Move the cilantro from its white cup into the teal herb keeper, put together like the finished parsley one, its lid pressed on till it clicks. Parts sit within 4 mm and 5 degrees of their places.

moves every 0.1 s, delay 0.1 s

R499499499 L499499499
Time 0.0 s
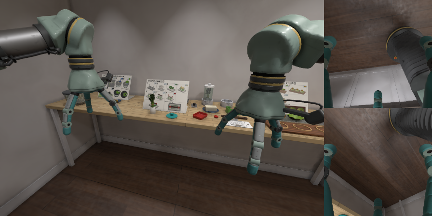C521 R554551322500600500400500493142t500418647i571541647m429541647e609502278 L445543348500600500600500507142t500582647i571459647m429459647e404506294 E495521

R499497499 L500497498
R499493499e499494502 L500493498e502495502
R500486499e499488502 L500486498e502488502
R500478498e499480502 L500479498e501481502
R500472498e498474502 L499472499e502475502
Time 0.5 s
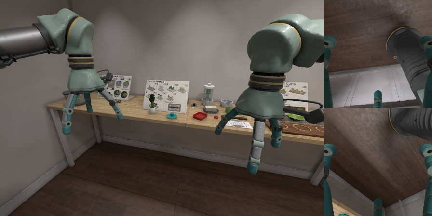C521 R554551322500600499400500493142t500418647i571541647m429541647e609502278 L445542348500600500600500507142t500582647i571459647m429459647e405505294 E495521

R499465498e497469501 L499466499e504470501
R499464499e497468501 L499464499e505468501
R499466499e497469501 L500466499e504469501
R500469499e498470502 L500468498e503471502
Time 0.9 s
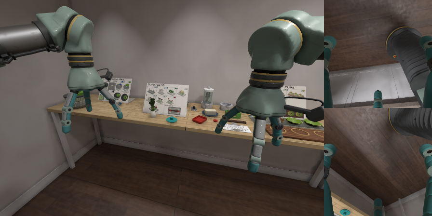C521 R554550322500600500400500493142t500418647i571541647m429541647e608501278 L445541348500600500600500507142t500582647i571459647m429459647e405504294 E495521

R500470499e498471502 L500470498e502472502
R500471499e499472502 L499471499e501473502
R499470498e499471502 L499471499e501472502
R499470498e499471502 L499470499e501472502
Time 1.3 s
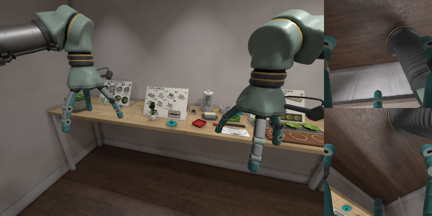C521 R554550322500600499400500493142t500418647i571541647m429541647e608501277 L445541348500600500600500507142t500582647i571459647m429459647e405504294 E495521

R499469498e499470502 L499470498e501471502
R499468498e498470502 L500469498e502471502
R500469499e499471502 L500470498e502472502
R500471499e499472503 L500471498e501473502
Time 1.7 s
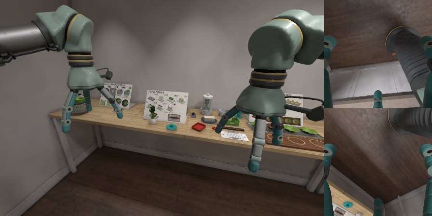C521 R554549322500600499400500493142t500418647i571541647m429541647e608501277 L445541348500600500600500507142t500582647i571459647m429459647e405504294 E495521

R500471499e499472503 L499471499e501472502
R499470499e499471503 L499471499e501472502
R499471498e499471503 L499471499e501472503
R499474498e500473504 L499474498e499474503
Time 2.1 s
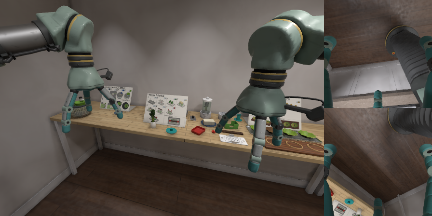C521 R554550322500600499400500493142t500418647i571541647m429541647e608502277 L445541348500600500600500507142t500582647i571459647m429459647e405506294 E495521

R499481498e500479504 L499480498e498480504
R500488499
hold
R500497499
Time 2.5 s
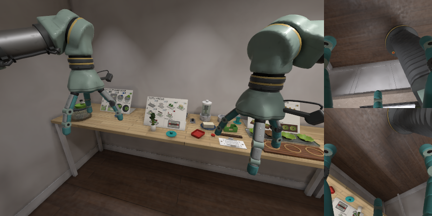C521 R554552322500600500400500493142t500418647i571541647m429541647e609502278 L445543348500600500600500507142t500582647i571459647m429459647e404506294 E495521

hold
L500498498
hold
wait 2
B503500497
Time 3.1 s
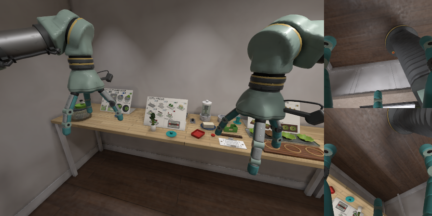C521 R554551321500600499400500493142t500418647i571541647m429541647e609502278 L445543348500600500600500507142t500582647i571459647m429459647e404506294 E495521

B507499494
B510499491
B513498488
B517498484
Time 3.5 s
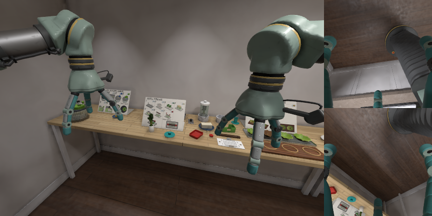C521 R554551322500600499400500493142t500418647i571541647m429541647e609502279 L445543348500600500600500507142t500582647i571459647m429459647e405506295 E495521

B521497481
B524497478
B527497475
B530497472
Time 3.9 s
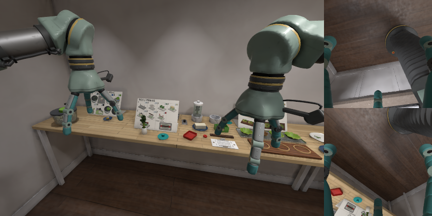C521 R554551322500600499400500493142t500418647i571541647m429541647e609502278 L445543348500600500600500507142t500582647i571459647m429459647e405506295 E495521

B533496470
B536495467
B538494465
B541494462
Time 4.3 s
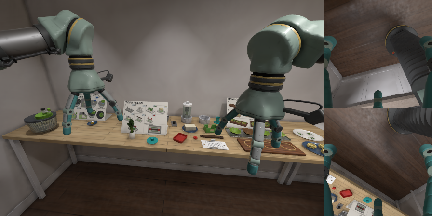C521 R554551322500600500400500493142t500418647i571541647m429541647e608502278 L445543348500600500600500507142t500582647i571459647m429459647e404506292 E495521

B544494460
B546493457
B548493456
B550493454
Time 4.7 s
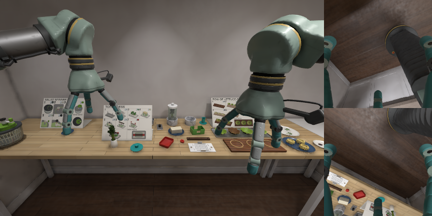C521 R554551322500600499400500493142t500418647i571541647m429541647e609502278 L445543348500600500600500507142t500582647i571459647m429459647e405506295 E495521

B552492452
B553491451
B555491450
B556492448
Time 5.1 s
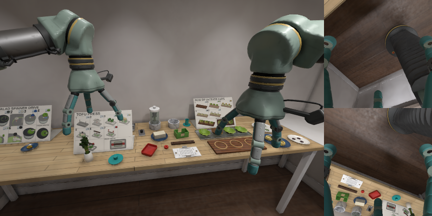C521 R554551322500600499400500493142t500418647i571541647m429541647e609502278 L445543348500600500600500507142t500582647i571459647m429459647e405506294 E495521

B557491447
B557491446
B558491446
B559491446
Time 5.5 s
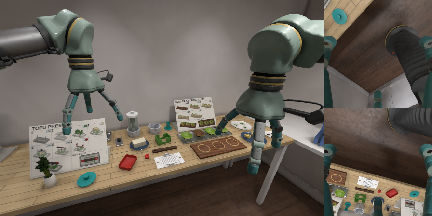C521 R554551321500600499400500493142t500418647i571541647m429541647e609502278 L445543348500600500600500507142t500582647i571459647m429459647e405506294 E495521

B559491446
B559491446
B559491446
B558491446
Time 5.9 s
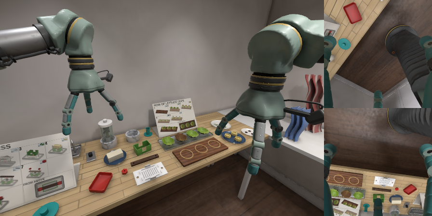C521 R554551321500600499400500493142t500418647i571541647m429541647e609502278 L445543348500600500600500507142t500582647i571459647m429459647e405506294 E495521

B557491446
B557491447
B556491449
B554491450
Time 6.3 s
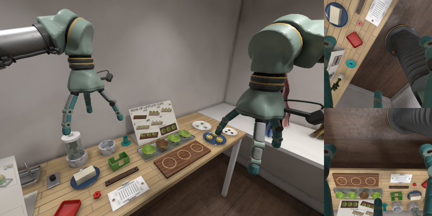C521 R554551321500600499400500493142t500418647i571541647m429541647e609502277 L445543348500600500600500507142t500582647i571459647m429459647e405506294 E495521

B553492451
B551493453
B549493455
B547493456
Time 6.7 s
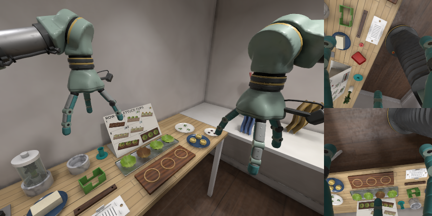C521 R554551321500600499400500493142t500418647i571541647m429541647e609502277 L445543348500600500600500507142t500582647i571459647m429459647e405505294 E495521

B546493458
B543494460
B540494463
B538495465
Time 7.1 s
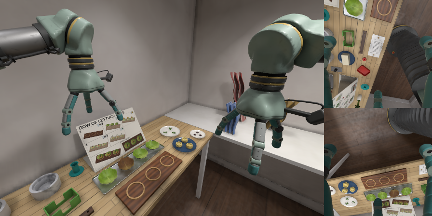C521 R554551321500600499400500493142t500418647i571541647m429541647e609502277 L445543348500600500600500507142t500582647i571459647m429459647e404505293 E495521

B535495468
B532496470
B529496473
B526497476
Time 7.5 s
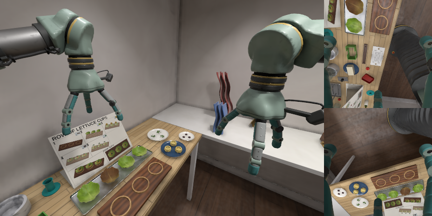C521 R554551321500600499400500493142t500418647i571541647m429541647e609502277 L445543348500600500600500507142t500582647i571459647m429459647e404505294 E495521

B523497480
B519497483
B516498485
B512499488
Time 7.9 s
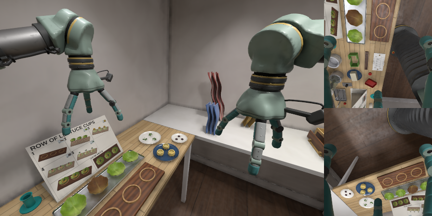C521 R554551321500600499400500493142t500418647i571541647m429541647e609502277 L445543348500600500600500507142t500582647i571459647m429459647e404505293 E495521

B509499491
B506499495
hold
hold
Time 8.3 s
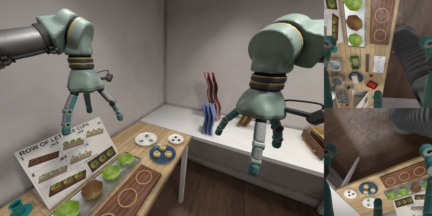C521 R554551321500600499400500493142t500418647i571541647m429541647e609502277 L445543348500600500600500507142t500582647i571459647m429459647e404505294 E495521

hold
hold
hold
hold
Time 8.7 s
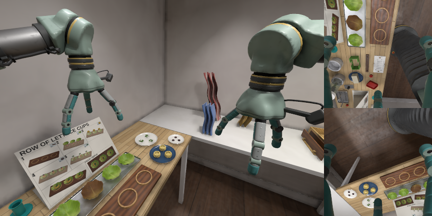C521 R554551322500600500400500493142t500418647i571541647m429541647e609502278 L445543348500600500600500507142t500582647i571459647m429459647e404506294 E495521

E502500
E516502
E541506
E572511
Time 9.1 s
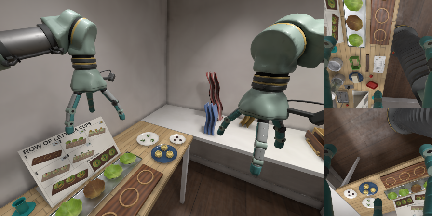C521 R559551318500600499400500499142t500418647i571541647m429541647e611502271 L451543351500600500600500502142t500582647i571459647m429459647e408505299 E498522

E604516
E630520
E650523
E661524
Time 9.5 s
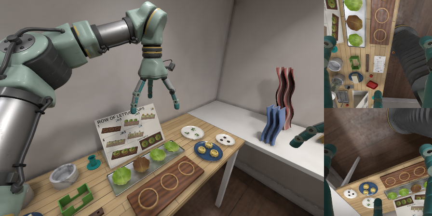C526 R593550279500600499411500546142t500418647i571541647m429541647e617500213 L513541358500600500589500455142t500582647i571459647m429459647e450504333 E526526

E663524
E655523
E638521
E613517
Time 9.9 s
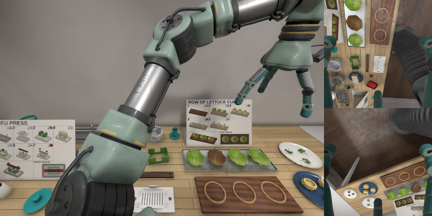C531 R602548210500600500458500591142t500418647i571541647m429541647e581499144 L587539322500600500542500409142t500582647i571459647m429459647e523502340 E564532

E582513
E548507
hold
hold
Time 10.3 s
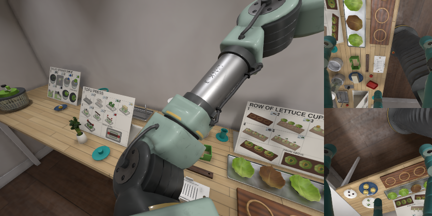C533 R592547182499600500485500599142t500418647i571541647m429541647e553498124 L609539294500600500516500401142t500582647i571459647m429459647e552502329 E580534

hold
hold
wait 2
L496508507500496500500t500495500i495503500m505503500
L493519515500491500500t500488500i489506500m511506500
